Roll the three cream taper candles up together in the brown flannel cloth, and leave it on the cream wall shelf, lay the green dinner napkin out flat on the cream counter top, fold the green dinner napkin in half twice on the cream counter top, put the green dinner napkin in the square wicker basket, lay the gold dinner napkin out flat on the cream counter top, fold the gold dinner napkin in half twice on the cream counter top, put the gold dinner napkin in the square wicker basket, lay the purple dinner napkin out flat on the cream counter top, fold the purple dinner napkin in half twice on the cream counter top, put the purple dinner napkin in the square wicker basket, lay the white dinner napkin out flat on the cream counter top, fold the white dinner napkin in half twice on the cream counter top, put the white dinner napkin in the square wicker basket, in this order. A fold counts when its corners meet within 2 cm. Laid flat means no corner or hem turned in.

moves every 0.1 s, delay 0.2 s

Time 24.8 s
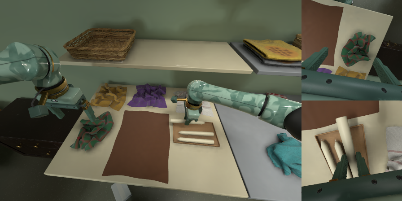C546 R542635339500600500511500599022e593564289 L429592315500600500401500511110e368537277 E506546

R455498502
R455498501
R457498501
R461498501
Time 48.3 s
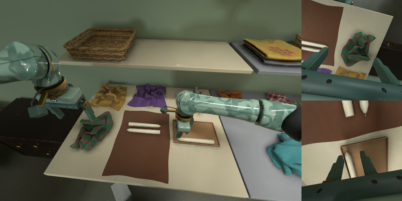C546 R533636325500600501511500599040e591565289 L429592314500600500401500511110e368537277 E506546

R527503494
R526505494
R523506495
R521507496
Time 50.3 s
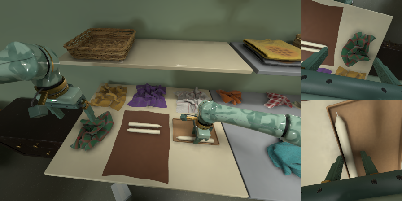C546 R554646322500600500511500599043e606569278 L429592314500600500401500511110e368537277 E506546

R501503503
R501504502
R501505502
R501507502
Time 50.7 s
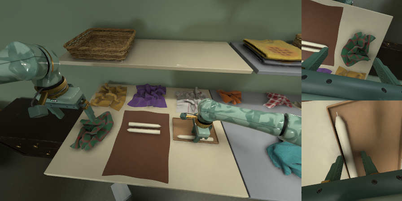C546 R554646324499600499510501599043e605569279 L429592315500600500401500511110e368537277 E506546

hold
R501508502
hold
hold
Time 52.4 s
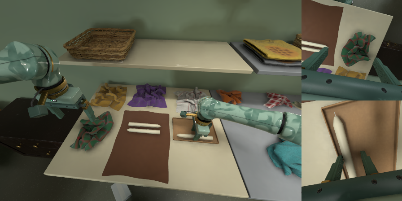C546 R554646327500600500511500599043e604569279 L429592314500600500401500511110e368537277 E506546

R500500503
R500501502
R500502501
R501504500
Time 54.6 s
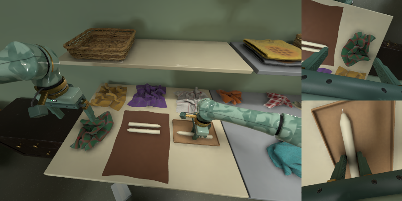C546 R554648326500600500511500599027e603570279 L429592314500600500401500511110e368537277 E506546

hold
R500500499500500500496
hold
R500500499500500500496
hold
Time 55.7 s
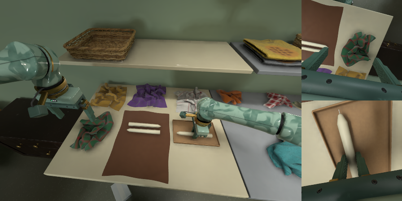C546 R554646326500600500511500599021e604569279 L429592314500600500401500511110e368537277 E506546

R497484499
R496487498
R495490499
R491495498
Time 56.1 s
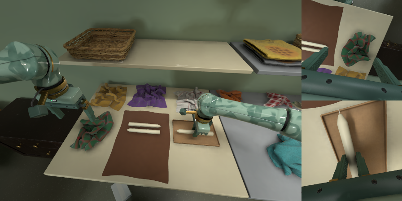C546 R553640326500600501511499599021e605566280 L429592314500600500401500511110e368537277 E506546

R486497497
R478498497
R470498497
R464498497
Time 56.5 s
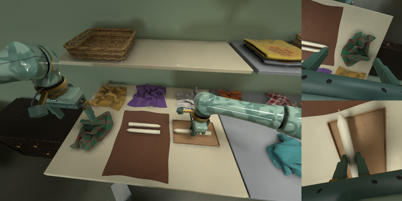C546 R548638325500600500511500599021e603565281 L429592314500600500401500511110e368537277 E506546

R460498497
R457499496
R455499496
R456499497
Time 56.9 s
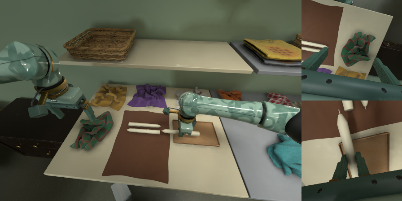C546 R532637324500600500511500599021e593566288 L429592314500600500401500511110e368537277 E506546

R457498497
R461498498
R465499499
R468501500
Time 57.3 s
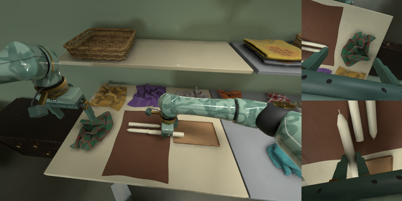C546 R513637323500600500511500599021e579567294 L429592314500600500401500511110e368537277 E506546

R470502500
R471503500
R472505500
R474506500
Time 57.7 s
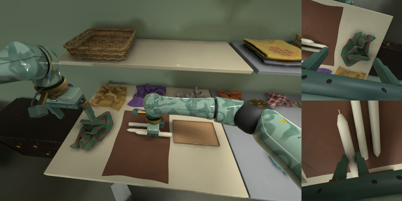C546 R499638324500600500511500599021e565568297 L429592314500600500401500511110e368537277 E506546

R477507501
R483507501
R489507500
R495508500
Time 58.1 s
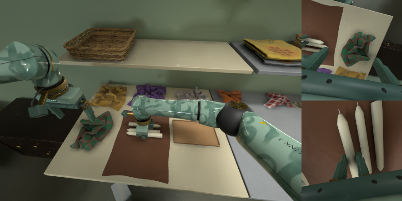C546 R488641325500600500511500599021e554570297 L429592314500600500401500511110e368537277 E506546

R499509500
R501509500
R500509500
R500507501
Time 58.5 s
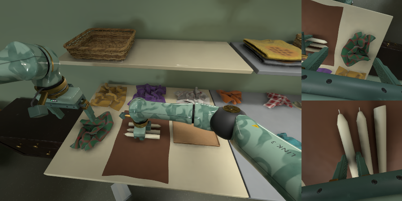C546 R486645325500600500511500599021e550572296 L429592314500600500401500511110e368537277 E506546

R500505501
R500502501
R500500501
R501499503
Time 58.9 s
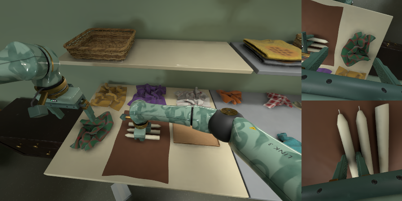C546 R486648325500600500511500599021e549574295 L429592314500600500401500511110e368537277 E506546

R501500504
R500500504
R500499504
R500499504
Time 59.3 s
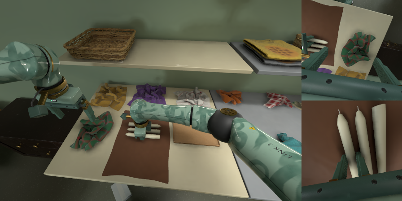C546 R487648327500600500511500599021e548574295 L429592314500600500401500511110e368537277 E506546

R501499504
hold
R501500502
R500500501
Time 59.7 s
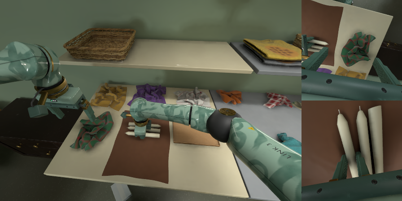C546 R487648328500600500511500599021e548574295 L429592314500600500401500511110e368537277 E506546

hold
hold
hold
hold
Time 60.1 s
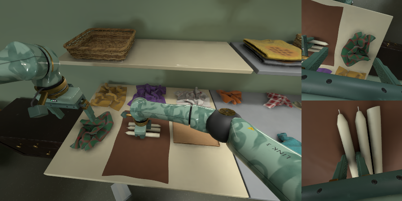C546 R487648329500600500511500599021e547574295 L429592314500600500401500511110e368537277 E506546

R501496500
R501493500
R500490500
R500489500
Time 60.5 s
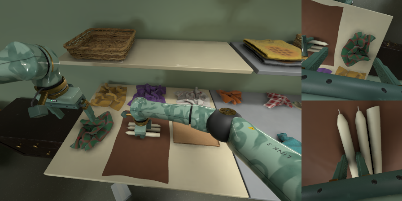C546 R487647329500600500511500599021e548574295 L429592314500600500401500511110e368537277 E506546

R500489500
R500490500
R500493502
R501496506
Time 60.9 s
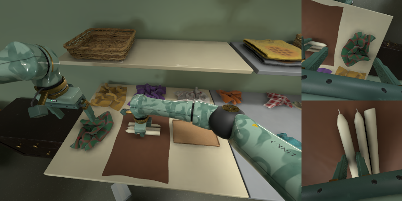C546 R487643329500600500511500599021e549572296 L429592314500600500401500511110e368537277 E506546

R501497510
R501497513
R501498514
R501498514
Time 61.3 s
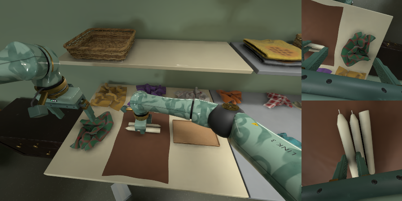C546 R487641332500600500511500599021e548571296 L429592314500600500401500511110e368537277 E506546

R501498512
R501499509
R501500506
R500502503
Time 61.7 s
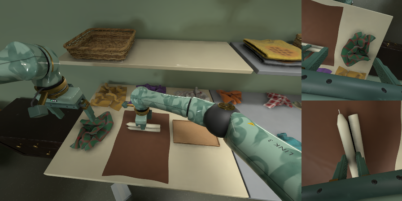C546 R488641338500600500511500599021e545570296 L429592314500600500401500511110e368537277 E506546

R500504501
R500505501
R500504501
R500503500
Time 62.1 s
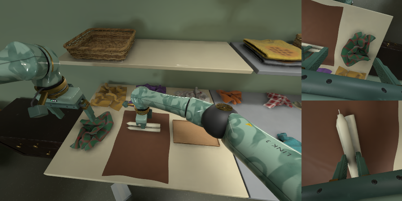C546 R488642339500600500511500599021e543570296 L429592314500600500401500511110e368537277 E506546

hold
hold
hold
hold
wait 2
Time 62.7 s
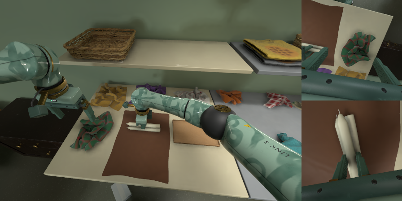C546 R488644340500600500511500599021e542571295 L429592314500600500401500511110e368537277 E506546

R500499500500500500510
R500500500500500500508
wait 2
R500499499
hold
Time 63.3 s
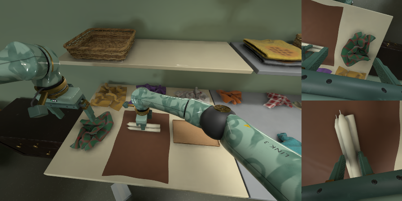C546 R488644340500600500511500599031e542571295 L429592314500600500401500511110e368537277 E506546

hold
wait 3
R501500500500500500513
hold
hold
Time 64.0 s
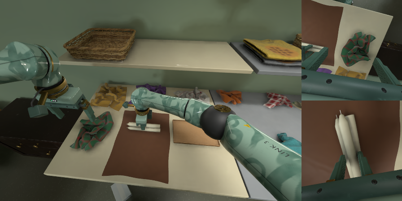C546 R488643340500600500511500599029e542571295 L429592314500600500401500511110e368537277 E506546

R500499499
R500499499500500500513
hold
hold
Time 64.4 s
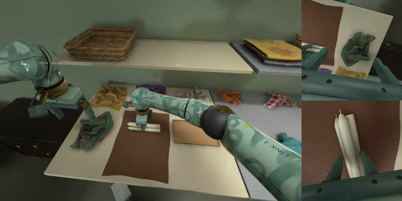C546 R488644340500600500511500599042e542571295 L429592314500600500401500511110e368537277 E506546

hold
R500500500
R500502500
R500504499500500500503
R500505499
R500506500
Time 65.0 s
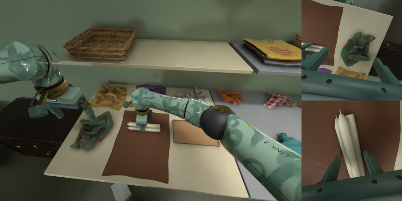C546 R488644340500600500511500599055e542571295 L429592314500600500401500511110e368537277 E506546

R499507500
R499507499
R500506499
hold
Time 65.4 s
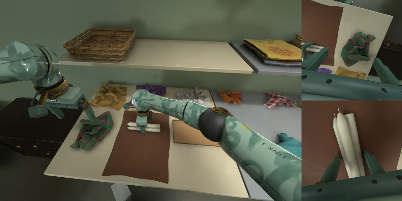C546 R488647340500600500511500599058e541573295 L429592314500600500401500511110e368537277 E506546

hold
hold
R500500500500500500497
hold
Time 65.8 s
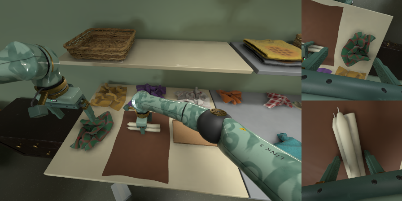C546 R488648340500600500511500599058e540574294 L429592314500600500401500511110e368537277 E506546

hold
hold
R500499499500500500497
hold
hold
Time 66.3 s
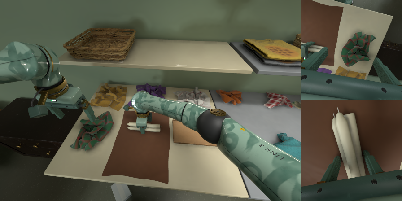C546 R488649340500600500511500599055e540574294 L429592314500600500401500511110e368537277 E506546

hold
R500500500500500500497
hold
R500499500500500500497
hold
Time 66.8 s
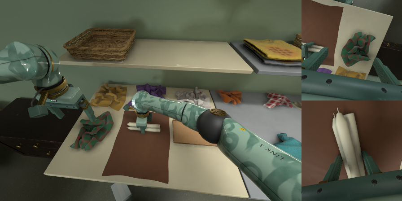C546 R488649340500600500511500599049e540574294 L429592314500600500401500511110e368537277 E506546

R500499499500500500497
R500500499
R501500500500500500497
hold
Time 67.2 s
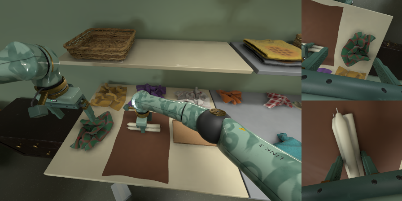C546 R488648340500600500511500599044e540574294 L429592314500600500401500511110e368537277 E506546

R500499499500500500497
hold
hold
hold
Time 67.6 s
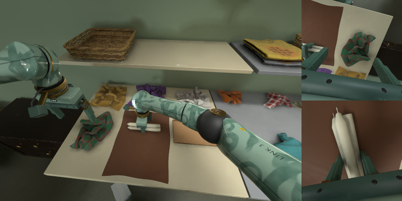C546 R488649340500600500511500599042e540574294 L429592314500600500401500511110e368537277 E506546

hold
hold
hold
hold
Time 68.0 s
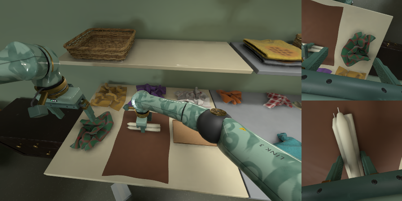C546 R488648340500600500511500599041e540574294 L429592314500600500401500511110e368537277 E506546

hold
hold
hold
hold
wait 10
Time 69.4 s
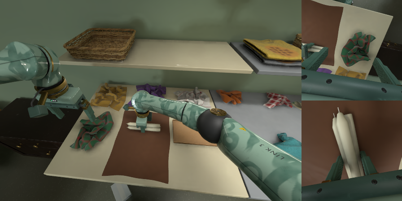C546 R488648340500600500511500599041e540574294 L429592314500600500401500511110e368537277 E506546

hold
hold
hold
hold
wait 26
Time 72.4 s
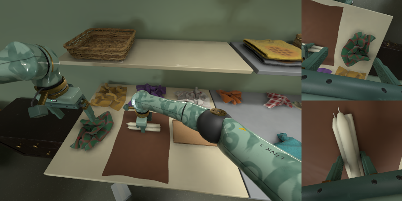C546 R488648340500600500511500599041e540574294 L429592314500600500401500511110e368537277 E506546

hold
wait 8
R500500499
R500499499
R501498498
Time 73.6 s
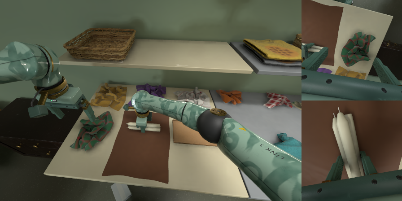C546 R488648340500600500511500599041e540574294 L429592314500600500401500511110e368537277 E506546

R501497497
R500497496e504496502
R499498494
R499499492
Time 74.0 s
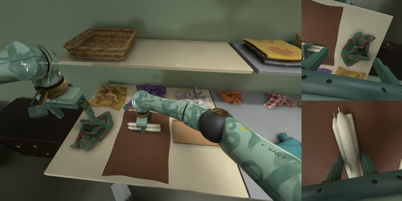C546 R488647339500600500511500599041e541573294 L429592314500600500401500511110e368537277 E506546

R499500490
R500499491
R500499493
R500500496
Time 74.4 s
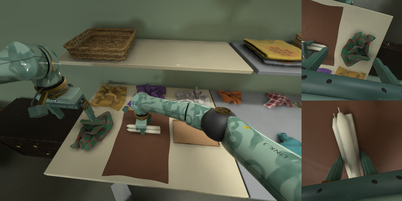C546 R487648335500600500511500599041e543573295 L429592314500600500401500511110e368537277 E506546

R500502497
R500502498
R500502499
hold
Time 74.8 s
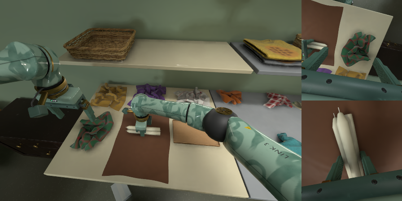C546 R487648334500600500511500599041e545573295 L429592314500600500401500511110e368537277 E506546

R500502499500500500506
hold
hold
hold
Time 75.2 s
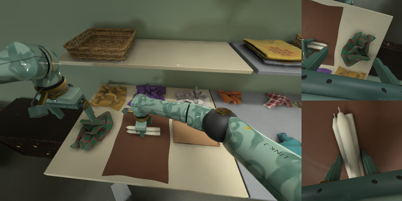C546 R487649334500600500511500599047e544574295 L429592314500600500401500511110e368537277 E506546

R500499499500500500507
hold
hold
hold
